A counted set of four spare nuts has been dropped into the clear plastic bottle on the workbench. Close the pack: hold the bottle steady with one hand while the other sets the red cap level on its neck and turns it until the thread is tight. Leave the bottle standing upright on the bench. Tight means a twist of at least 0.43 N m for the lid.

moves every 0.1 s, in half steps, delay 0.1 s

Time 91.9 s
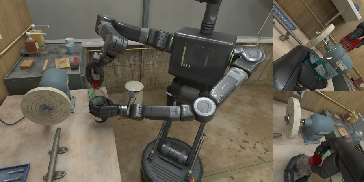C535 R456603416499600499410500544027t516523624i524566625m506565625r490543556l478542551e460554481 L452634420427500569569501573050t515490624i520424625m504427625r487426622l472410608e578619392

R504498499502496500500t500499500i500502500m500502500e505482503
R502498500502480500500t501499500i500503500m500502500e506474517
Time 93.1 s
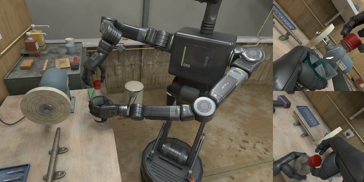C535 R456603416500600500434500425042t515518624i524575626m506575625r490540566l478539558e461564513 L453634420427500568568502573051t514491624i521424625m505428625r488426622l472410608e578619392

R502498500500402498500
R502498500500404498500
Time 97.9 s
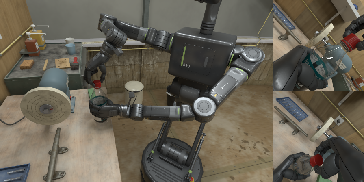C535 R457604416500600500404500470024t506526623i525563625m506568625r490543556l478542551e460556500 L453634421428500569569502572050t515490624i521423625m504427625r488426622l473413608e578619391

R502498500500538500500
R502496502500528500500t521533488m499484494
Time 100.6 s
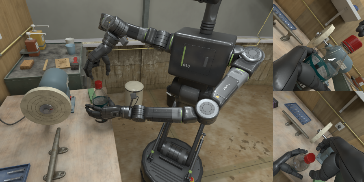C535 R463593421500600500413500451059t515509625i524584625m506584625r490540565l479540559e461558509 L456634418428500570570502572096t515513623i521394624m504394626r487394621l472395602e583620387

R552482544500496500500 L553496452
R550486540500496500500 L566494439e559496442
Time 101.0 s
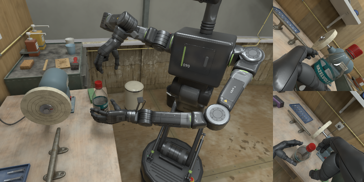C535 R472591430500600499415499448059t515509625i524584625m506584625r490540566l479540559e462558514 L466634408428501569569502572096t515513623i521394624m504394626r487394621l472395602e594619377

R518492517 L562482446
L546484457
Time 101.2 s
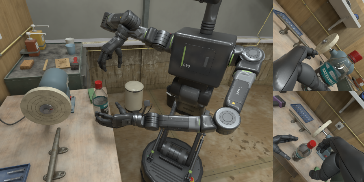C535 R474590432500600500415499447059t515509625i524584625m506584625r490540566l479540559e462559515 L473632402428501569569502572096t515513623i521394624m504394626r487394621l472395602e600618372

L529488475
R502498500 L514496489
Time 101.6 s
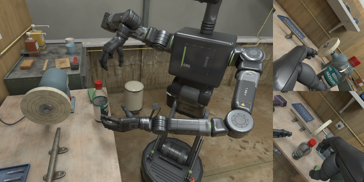C535 R475590432500600500415500447059t515509625i524584625m506584625r490540566l479540559e462559515 L478631397428500570570502572096t515513623i521394624m504394626r487394621l472395602e604616369

hold
hold
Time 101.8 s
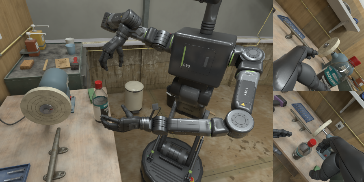C535 R475590432500600500415500447059t515509625i524584625m506584625r490540566l479540559e462559515 L478631397428500570570502572096t515513623i521394624m504394626r487394621l472395602e604616369

hold
R504496499
R506496499
hold
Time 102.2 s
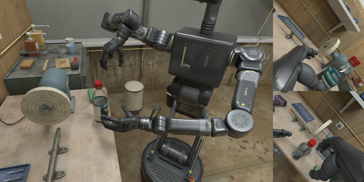C535 R475589432500600500415500447059t515509625i524584625m506584625r490540566l479540559e462558514 L478631397428500570570502572096t515513623i521394624m504394626r487394621l472395602e604616369

hold
hold
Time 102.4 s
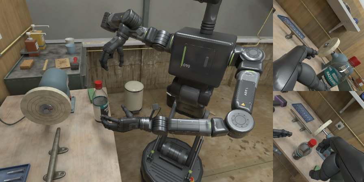C535 R475589432500600500415500447059t515509625i524584625m506584625r490540566l479540559e462558514 L478631397428500570570502572096t515513623i521394624m504394626r487394621l472395602e604616369

R502498502
hold
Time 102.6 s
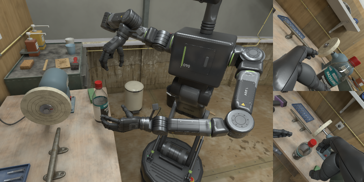C535 R475589432500600500415500447059t515509625i524584625m506584625r490540566l479540559e462558514 L478631397428500570570502572096t515513623i521394624m504394626r487394621l472395602e604616369

hold
hold
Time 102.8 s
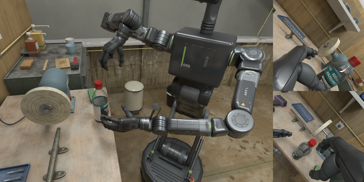C535 R475589432500600500415500447059t515509625i524584625m506584625r490540566l479540559e462558514 L478631397428500570570502572096t515513623i521394624m504394626r487394621l472395602e604616369

hold
hold
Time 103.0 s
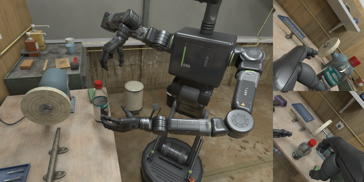C535 R475589432500600500415500447059t515509625i524584625m506584625r490540566l479540559e462558514 L478631397428500570570502572096t515513623i521394624m504394626r487394621l472395602e604616369

done
